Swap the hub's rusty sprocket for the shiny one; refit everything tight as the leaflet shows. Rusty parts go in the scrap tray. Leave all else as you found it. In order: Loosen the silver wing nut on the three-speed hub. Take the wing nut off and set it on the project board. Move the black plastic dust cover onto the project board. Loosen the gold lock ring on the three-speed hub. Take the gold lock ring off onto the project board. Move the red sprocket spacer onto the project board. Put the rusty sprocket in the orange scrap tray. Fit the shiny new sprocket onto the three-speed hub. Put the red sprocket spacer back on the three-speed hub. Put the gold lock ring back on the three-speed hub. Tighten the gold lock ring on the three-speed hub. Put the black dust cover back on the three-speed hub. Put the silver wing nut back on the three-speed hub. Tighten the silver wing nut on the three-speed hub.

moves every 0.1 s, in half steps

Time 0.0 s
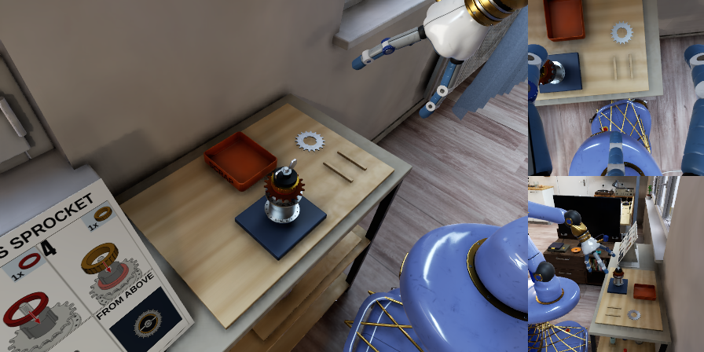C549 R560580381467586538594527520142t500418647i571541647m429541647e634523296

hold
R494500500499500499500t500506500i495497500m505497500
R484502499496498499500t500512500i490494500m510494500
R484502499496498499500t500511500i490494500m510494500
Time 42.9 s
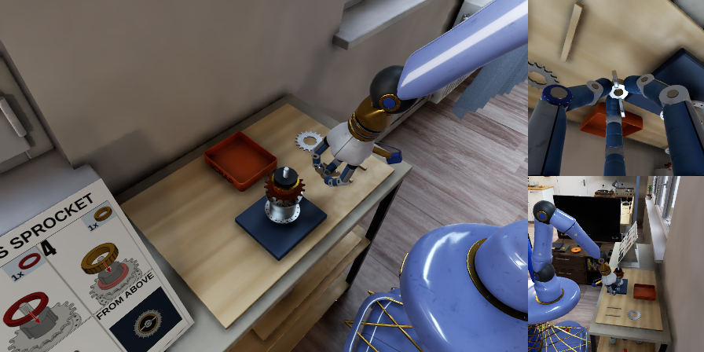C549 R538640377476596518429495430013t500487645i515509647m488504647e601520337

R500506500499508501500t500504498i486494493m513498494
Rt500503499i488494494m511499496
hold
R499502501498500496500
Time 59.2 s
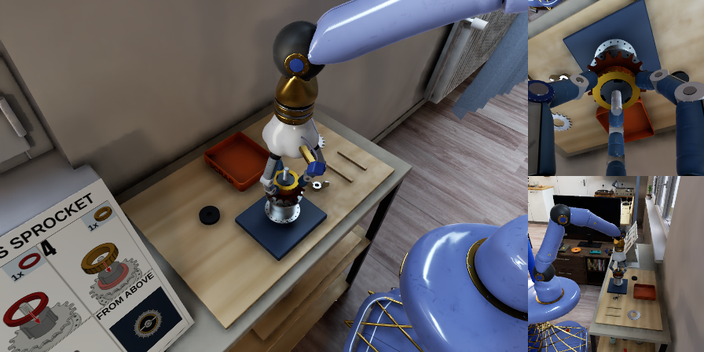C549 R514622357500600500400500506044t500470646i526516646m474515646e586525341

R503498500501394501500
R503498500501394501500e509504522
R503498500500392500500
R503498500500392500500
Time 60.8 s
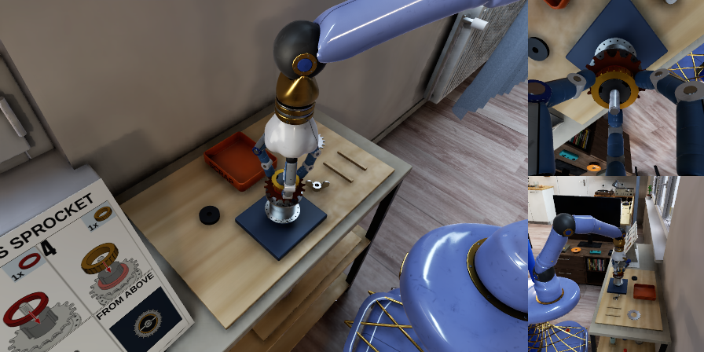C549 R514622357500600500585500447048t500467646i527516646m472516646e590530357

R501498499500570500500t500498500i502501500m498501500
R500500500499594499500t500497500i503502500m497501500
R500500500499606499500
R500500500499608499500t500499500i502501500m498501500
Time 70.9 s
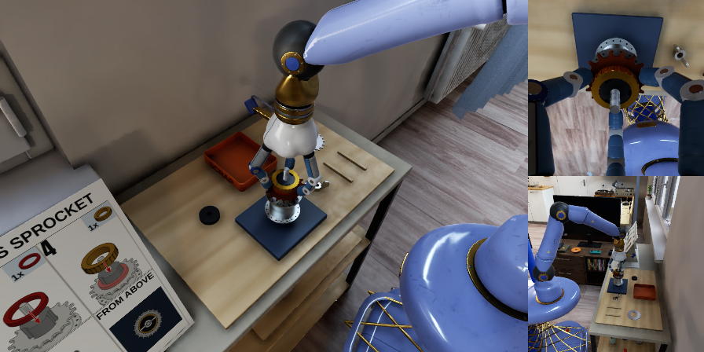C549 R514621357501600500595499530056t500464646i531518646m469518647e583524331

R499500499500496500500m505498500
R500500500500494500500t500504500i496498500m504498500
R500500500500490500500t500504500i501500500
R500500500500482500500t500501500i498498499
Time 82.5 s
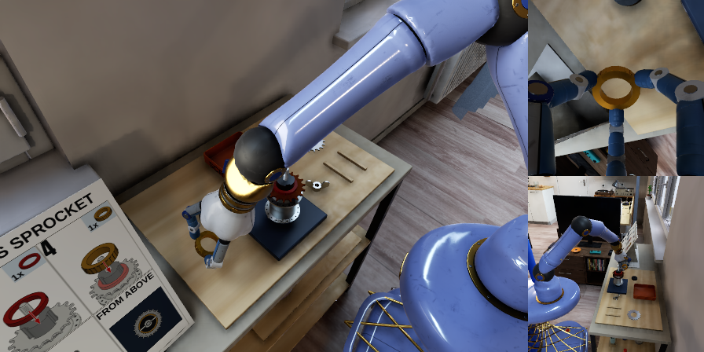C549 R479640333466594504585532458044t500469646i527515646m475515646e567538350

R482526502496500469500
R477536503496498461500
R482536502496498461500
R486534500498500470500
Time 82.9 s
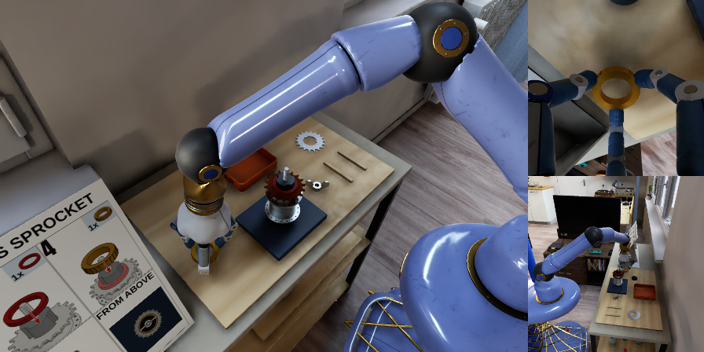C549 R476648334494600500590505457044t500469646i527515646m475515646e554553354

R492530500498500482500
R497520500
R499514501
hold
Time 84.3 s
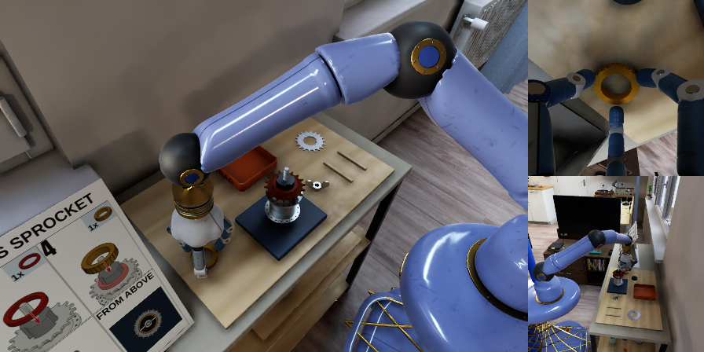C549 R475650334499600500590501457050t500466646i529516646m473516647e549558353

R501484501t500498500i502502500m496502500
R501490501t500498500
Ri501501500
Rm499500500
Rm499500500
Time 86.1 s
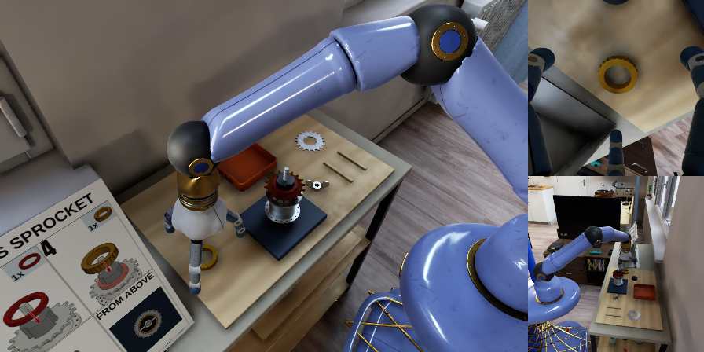C549 R475643334491600500583508445133t500428647i566538647m434538647e553553352

R513436507497544533500t500509500i490494500m509495500
R524422512494548533500t500506500i491495500m509495500
R535416519491552530500i491495500m509495500
R545416526488556522500t500504500i491495500m509495500
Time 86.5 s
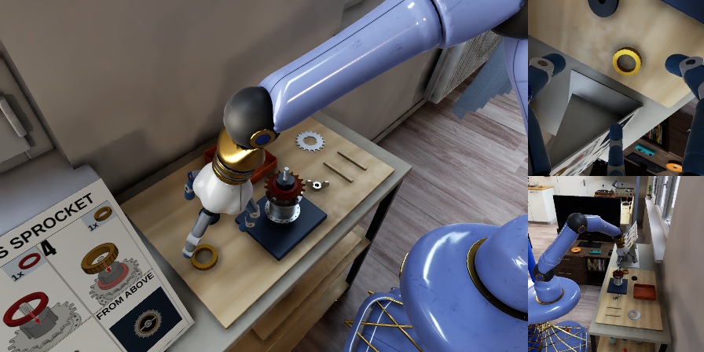C549 R481626337468595504552522417110t500436647i554531647m446531647e571535348

R555424532485556510500t500505500i491495500m509495500
R563434538483556501500t500507500i490494500m509495500
R568442542481558493500t500508500i490494500m509494500
R572454546481556482500t500508499i490494498m510494499
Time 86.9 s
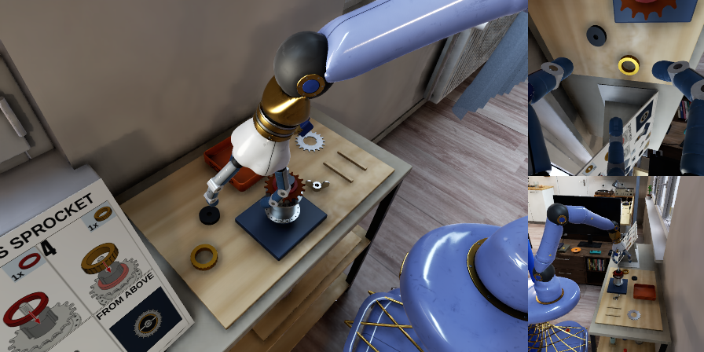C549 R495612346469595507511511401087t500444647i542524647m457525647e589524340

R572464549481554471500t500508499i490494493m510494495
R569476549482550467500t500508500i490494490m510494491
R565486545485546466500t500508500i495497494m505497494
R551496534489540471500t500511494i498499496m504498494
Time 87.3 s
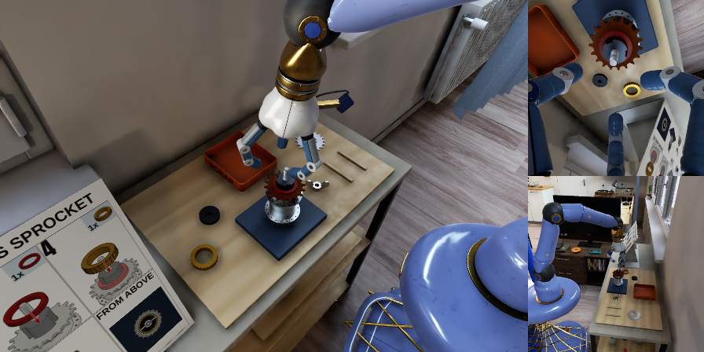C549 R510607355492600502474500403063t500455646i531518638m468518639e593522340

R532502522492532479500t500511491i500501500m501500499
R516504512495518487500t500506500i494496497m507496496
Rt500499500i500500499m500500499
Rt500502496
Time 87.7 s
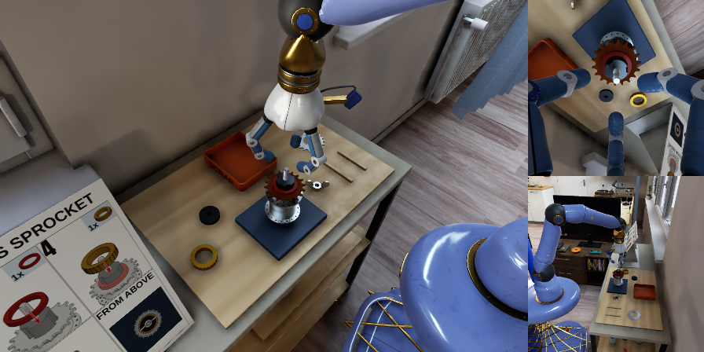C549 R514608357499600500463500407054t500462642i529517636m471517636e591523342

Rt500506496i496498498m504498498
R500504500t500501497i501501500m499501500
R500520500t500500499
R499538499t500499498e492508517
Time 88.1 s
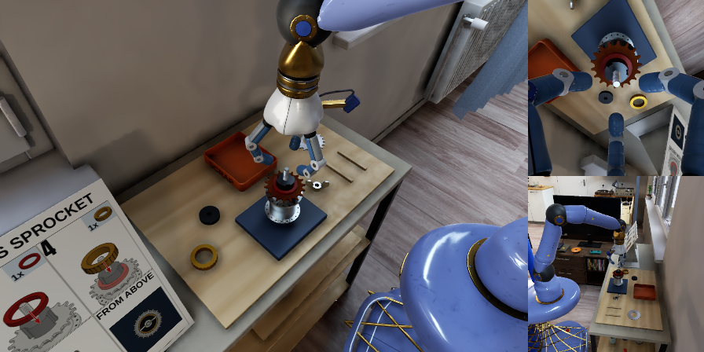C549 R514611357500600500464500407053t500465637i530517636m470517636e590524342

R499550499
R500554500
R501550499500500500500
R500544500
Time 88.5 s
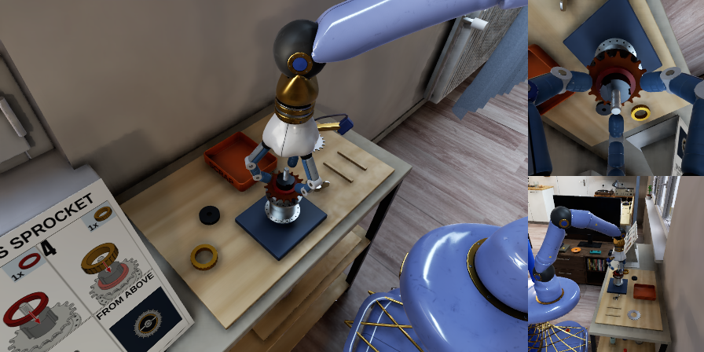C549 R514622357500600500464500407054t500465636i530518636m470518636e587526346

R500532500500500500500
R500522500
R500510500
Rt500499501
Rt500506497i495497497m504497497
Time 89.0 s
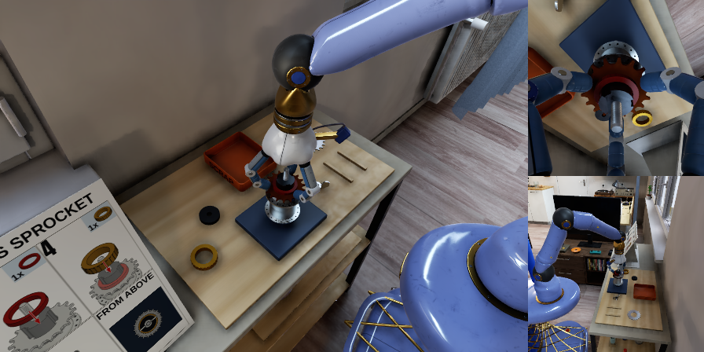C549 R513626357500600500464500407054t500465636i530518636m470518636e586527348

hold
Rt500504497m504497497
Ri497498499m503498499
Ri495497499m504498499
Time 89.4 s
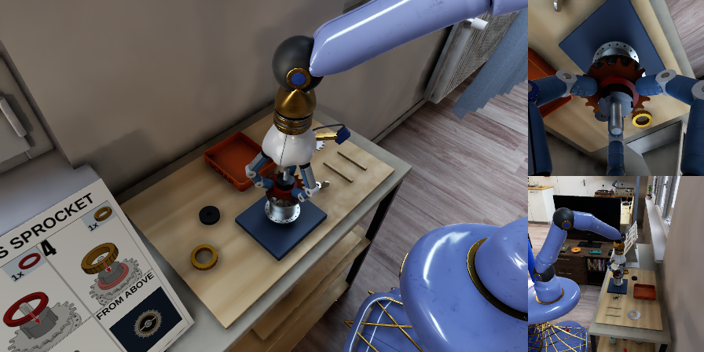C549 R513627357500600500464500407043t500471632i526515633m474515633e586527348

Rt500501500m505497499
Ri500500499m501500500
Rt500498501i499499500m501500500
Rt500500499i496497498m504498498
Rt500501499i494497497m505497497
hold
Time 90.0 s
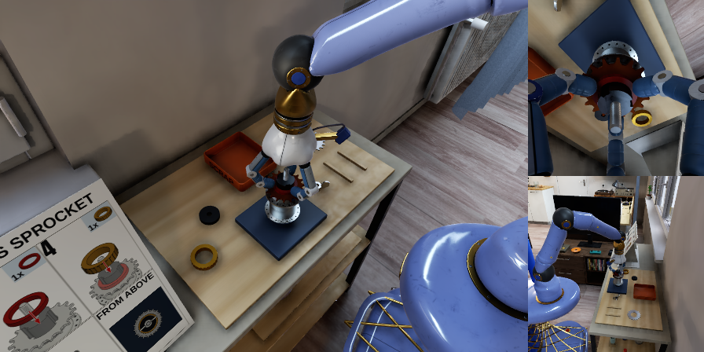C549 R513626357500600500464500407040t500470632i523513632m476513632e586527348

Ri495497498
Rt500502500i494497498m506497498
Ri493496497m507497497
Rt500503499i492496496m507496496
R500498500m508496496
R500492500
R501486501
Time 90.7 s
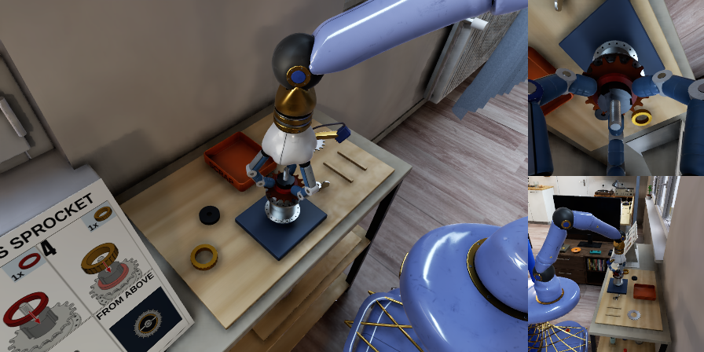C549 R513625357500600500464500407040t500470632i524513633m477514632e586527347

R501480501
R501472501m507495496
R501462501
R497452494501498501500
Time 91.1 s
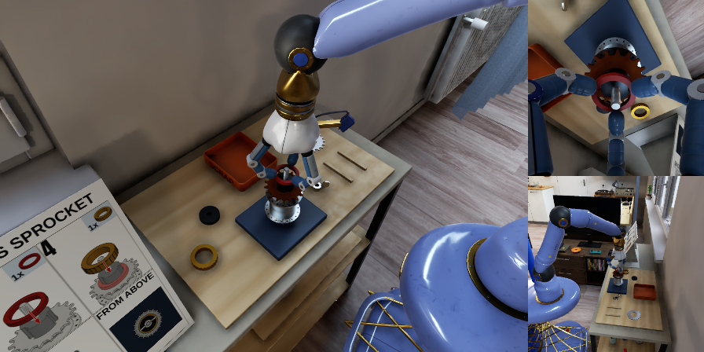C549 R514618357500600500464500407039t500470633i523512632m477514632e588525346

R491444483502496504500t500504498m506495497
R483460457503492514500
R471494423507486531500
R463528402508480538500
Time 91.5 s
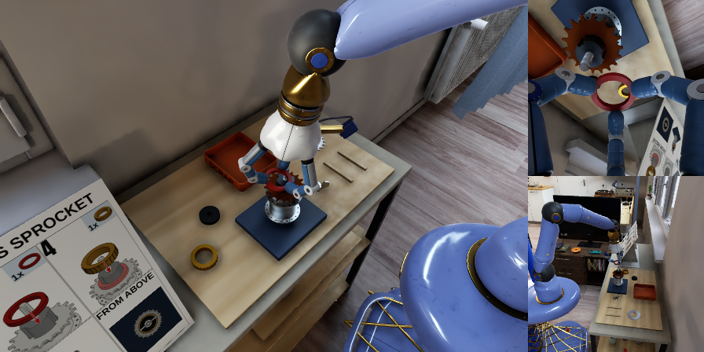C549 R508613345484599504472499404039t500470633i522512632m477513632e593522338

R463548402507478537500
R465566412504476528500
R468580423500474514500
R474588440502474504500
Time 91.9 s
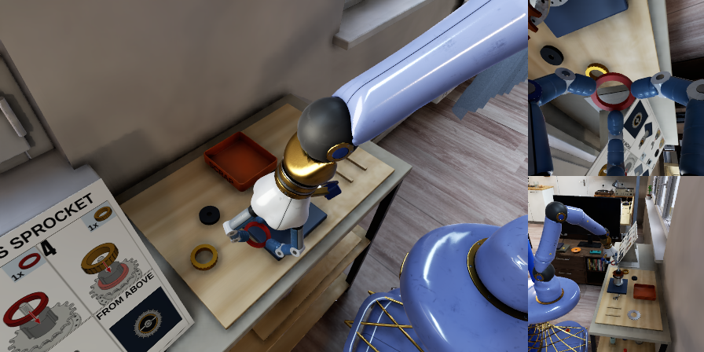C549 R500628327468595502490499400039t500470633i522513632m477513632e588523335

R485586461504476501500t500505498i495497498
R492570476506480503500
R498552490506482503500
R500534497504488501500
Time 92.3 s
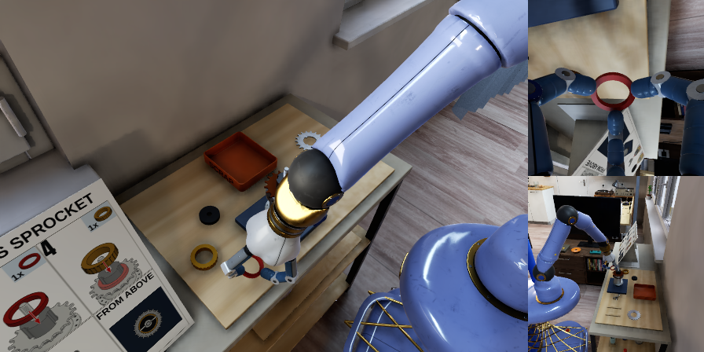C549 R498642323467595501505503400039t500470633i522513632m477513632e577528337

R500514500
R501504499500498500500
R501500501i495496497m505495496
hold
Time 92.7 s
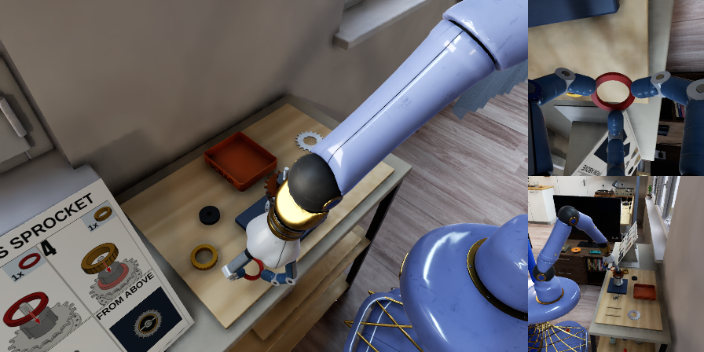C549 R498643323467595501507503400039t500469633i522513632m477513632e576528337

hold
R492512500500500486500
R483526501499502469500
R477538501497502462500
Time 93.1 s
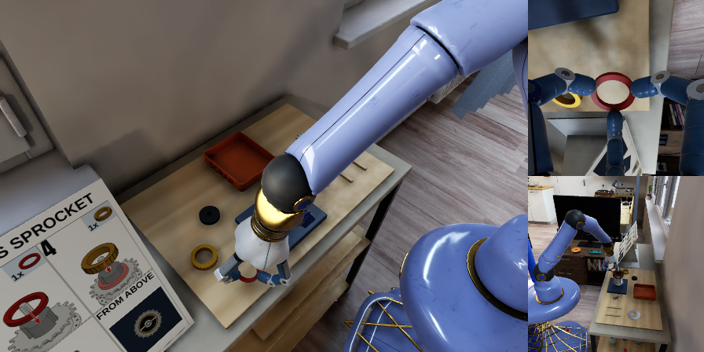C549 R496647323482598500506502400039t500469633i522512632m477512632e570533341

R480538501499500463500
R486534500501500473500
R492528500501500484500
R497518500500500494500
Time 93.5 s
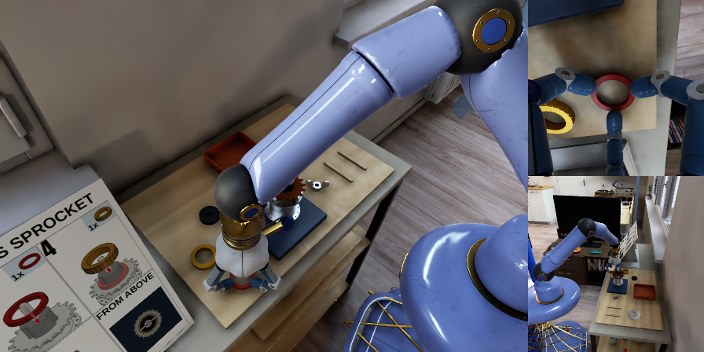C549 R494654323500600500506500400039t500469633i522512632m476512632e558544344

R499512501
R500506500
R500504500
hold
Rt500505498i495496498m505496498
Rt500504498i496497498m504497498
R500502500t500501499i499499499m501499499
R500500500t500500501i500501500m499500500
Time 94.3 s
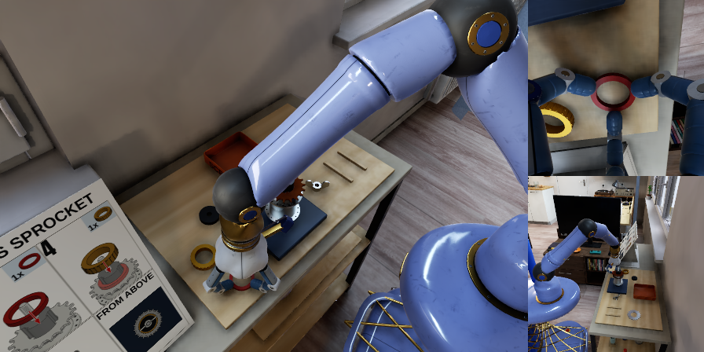C549 R494655323499600500506500400039t500469632i522512632m476512632e557545344

R500496500t500499502i501501500m499501500
R500492500t500498502i502501500m498501500
R500486500t500497503i504502500m497502500
R500482500t500497503i507504504m494504504
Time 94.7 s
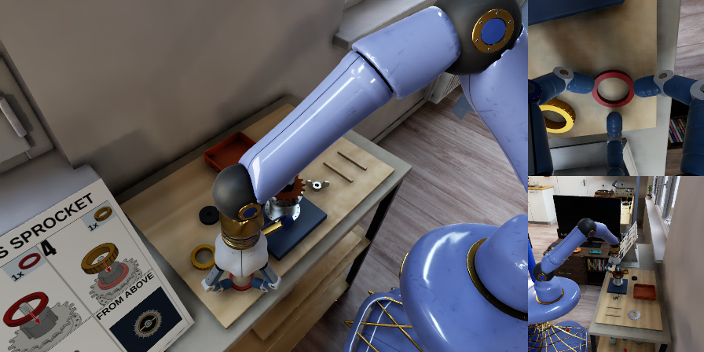C549 R494653323499600500506500400045t500467635i525514632m474513632e557544344

Rm495504505
R500496500t500499500i504503504m497504504
Rt500500499
hold
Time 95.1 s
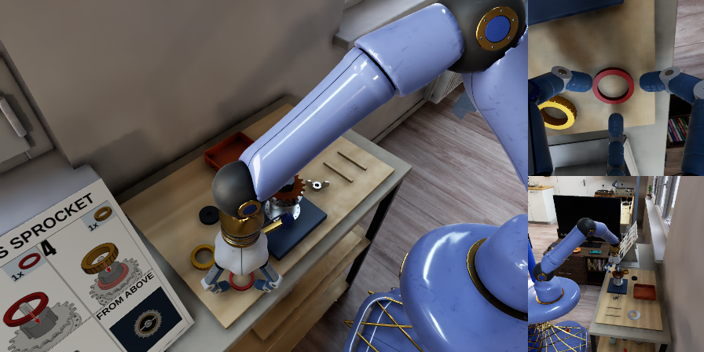C549 R494652323499600500506500400053t500466636i530517637m470517637e558543344

Ri501500500m499500500
Rt500493505i505503504m494503504
Rt500479511i518510510m482510510
Rt500465511i530518511m470518511
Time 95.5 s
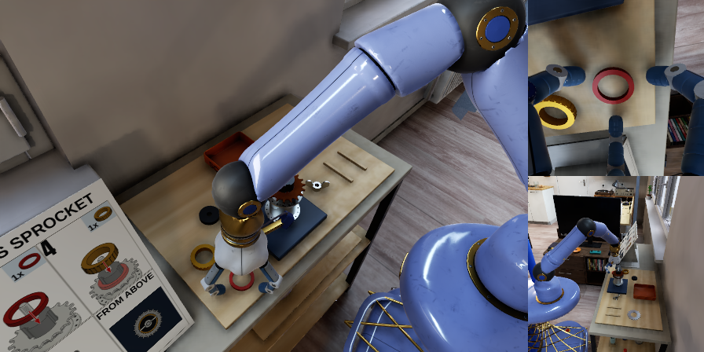C549 R494652323499600500506500400082t500451645i542524645m458524645e558543344

Rt500463505i529517506m471517506
Ri523513500m477513500
Rt500487498i512507498
Rt500495499
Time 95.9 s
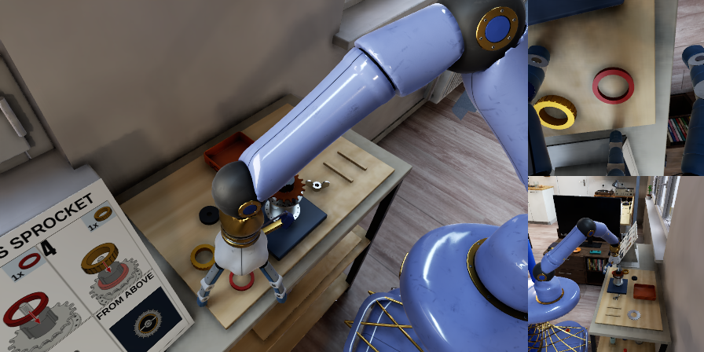C549 R494652323499600500506500400142t500419647i570540647m429540647e558543344

hold
hold
R501486501500512503500t500506500i498499500m503499500
R501470501499524510500t500513500i493496500m507496500
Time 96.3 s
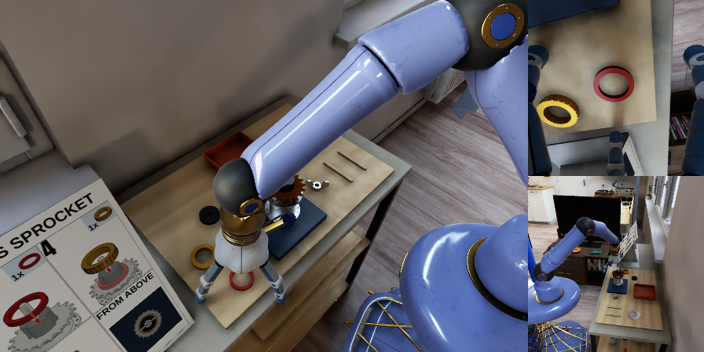C549 R494650323497600500500500400142t500422647i569540647m431540647e559542344

R504452501498532517500t500512500i490494500m510495500
R506436503496538521500t500509499i491495499m509495499
R506418505495542526500t500506499i491495499m509495499
R507404510494544527500t500504500i491495500m509494500
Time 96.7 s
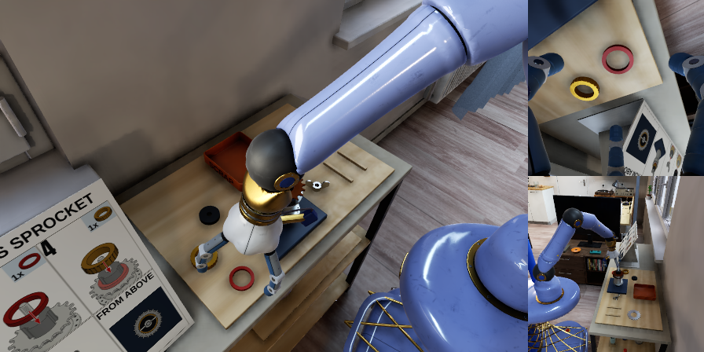C549 R494635324479598501471495404115t500435646i556533646m443533646e572531339

R512396514491546524500t500504500i490494500m510494500
R513394521488548519500t500506500i489494500m511494500
R516396526486550512500t500507500i491495500m509495500
R519400532485552505500t500508500i496497500m504498500
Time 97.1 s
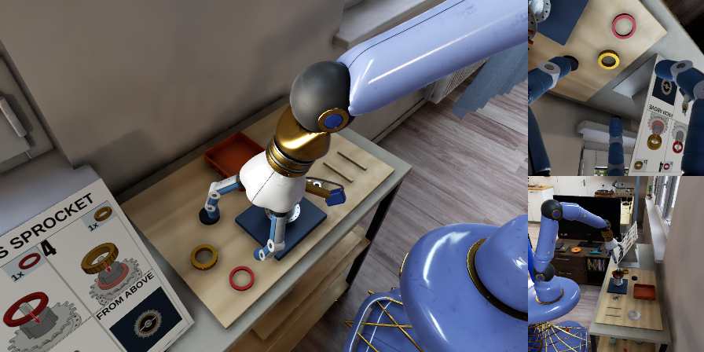C549 R497611329467594503439481423092t500442646i545526647m455526647e591521331

R522406540484552499500t500508500i498498500m502499500
R527412553486552495500t500499500i496498500m504498500
R534426565488550489500t500505500i486492498m514492498
R540446577488550483500t500502500i500501500m500499500
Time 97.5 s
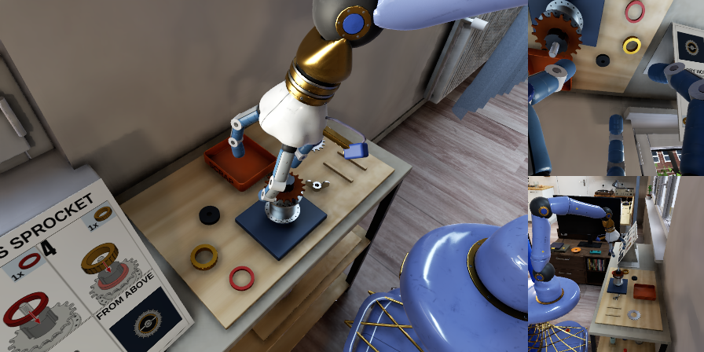C549 R505594341473596505414478454076t500447646i537521646m463522646e600518325

R542486584488548478500t500505500i499499500m501499500
R541526582488546472500t500502500i507504501m493504501
R530556564488544472500t500501500
R517568538489538476500
